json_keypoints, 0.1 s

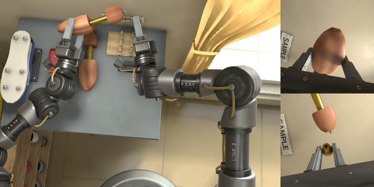R 723 -132 255, 100 -1 -2, 2 7 100, 26. L 757 63 231, 92 -39 3, 7 24 97, 70. Base. Camera 255 -38 1286, 22 -6 -97, -20 -98 1
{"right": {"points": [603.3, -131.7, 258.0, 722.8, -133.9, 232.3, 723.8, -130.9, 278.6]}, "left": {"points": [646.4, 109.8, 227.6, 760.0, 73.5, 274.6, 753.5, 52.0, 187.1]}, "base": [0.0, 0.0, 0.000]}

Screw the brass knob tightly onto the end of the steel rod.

{"right": {"points": [627.5, -139.9, 268.9, 747.5, -148.8, 265.3, 746.7, -144.6, 285.3]}, "left": {"points": [645.9, 112.6, 223.3, 759.4, 76.8, 266.4, 754.1, 56.8, 188.6]}}
